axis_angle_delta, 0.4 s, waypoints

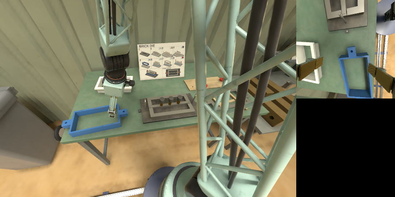R 525 297 124, 21 17 -96, -95 27 -16, 176. Base. Head -11 48. Camera 57 195 648, 66 -13 -74, -19 -98 0

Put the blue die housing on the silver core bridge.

position: -2.6 11.5 -1.4; rotation: 0.32 0.41 0.86 18.8
base: 0.0 0.0 0.0
